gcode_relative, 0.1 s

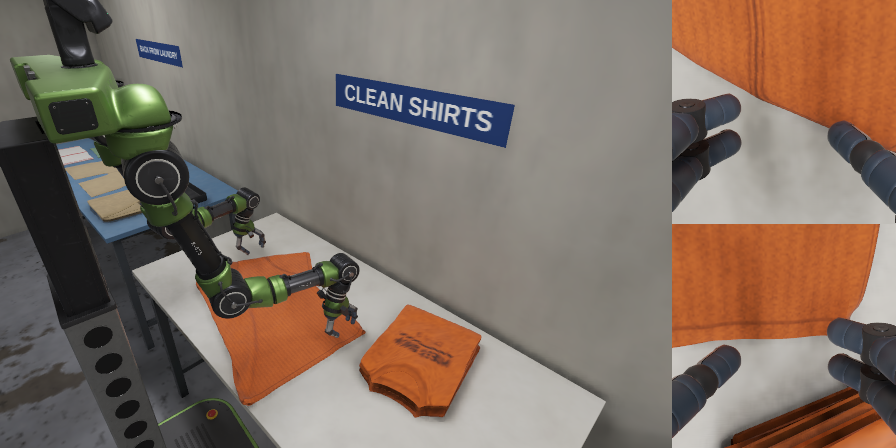R 518 -303 74, 30 4 -95, 95 12 30, 50, tips 0 -34 145, 12 33 147, -12 33 146. L 520 306 73, 30 -4 -95, -94 13 -30, 50, tips 0 35 146, 12 -33 147, -12 -32 147. Base. Camera -104 -1057 1017, 54 68 -50, 78 -62 -1

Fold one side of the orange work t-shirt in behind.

T1 G91 G1 X-0.5 Y1.1 Z-2.4 A-0.6 B1.4 C0.0 S50.6
T2 G91 G1 X-0.4 Y0.1 Z-2.4 A0.4 B1.4 C-0.5 S50.3
